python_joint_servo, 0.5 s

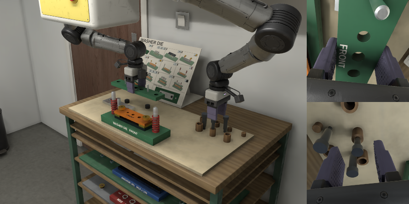R joints 52 55 -104 109 49 -58 -21, 341 -287 113, 0 0 -100, -100 1 0, 46. L joints 33 35 -83 113 37 -85 -12, 304 113 127, 0 0 -100, 100 0 0, 56. Torso joints 590. Base. Camera -620 -875 635, 66 64 -39, 69 -73 -1
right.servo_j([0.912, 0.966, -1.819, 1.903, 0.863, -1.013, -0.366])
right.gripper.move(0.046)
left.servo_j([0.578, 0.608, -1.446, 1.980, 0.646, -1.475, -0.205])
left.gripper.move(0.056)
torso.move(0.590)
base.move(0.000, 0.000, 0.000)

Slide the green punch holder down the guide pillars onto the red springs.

right.servo_j([0.911, 0.963, -1.820, 1.899, 0.862, -1.010, -0.365])
left.servo_j([0.492, 0.388, -1.530, 2.166, 0.520, -1.770, 0.064])
left.gripper.move(0.046)
torso.move(0.591)
